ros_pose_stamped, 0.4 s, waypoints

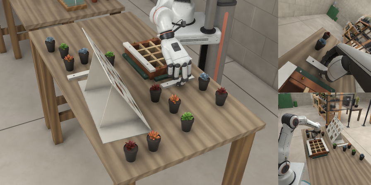R 220 627 21, 0 0 -100, -37 93 0, 26, tips 21 39 177, 34 86 178, 9 86 178, -14 57 94, -30 56 84. Base. Camera 580 1884 914, -11 -79 -60, -99 13 1
pose: {position: {x: 0.2198, y: 0.6269, z: 0.0215}, orientation: {x: 0.190, y: -0.982, z: 0.000, w: 0.000}}
gripper: {position: 0.0255}
thumb: {thumb_x: 0.0215, thumb_y: 0.0393, thumb_z: 0.1770}
index: {index_x: 0.0338, index_y: 0.0862, index_z: 0.1782}
middle: {middle_x: 0.0088, middle_y: 0.0861, middle_z: 0.1781}
ring: {ring_x: -0.0139, ring_y: 0.0574, ring_z: 0.0937}
little: {little_x: -0.0305, little_y: 0.0559, little_z: 0.0841}
base: {forward: 0.0000, left: 0.0000, turn_left: 0.000}

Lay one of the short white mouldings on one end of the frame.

pose: {position: {x: 0.2222, y: 0.6208, z: 0.0497}, orientation: {x: 0.191, y: -0.982, z: -0.003, w: 0.001}}
gripper: {position: 0.0079}
thumb: {thumb_x: 0.0228, thumb_y: 0.0611, thumb_z: 0.1717}
index: {index_x: 0.0328, index_y: 0.0782, index_z: 0.1756}
middle: {middle_x: 0.0088, middle_y: 0.0771, middle_z: 0.1741}
ring: {ring_x: -0.0138, ring_y: 0.0573, ring_z: 0.0865}
little: {little_x: -0.0290, little_y: 0.0570, little_z: 0.0771}
base: {forward: -0.0001, left: 0.0000, turn_left: 0.000}
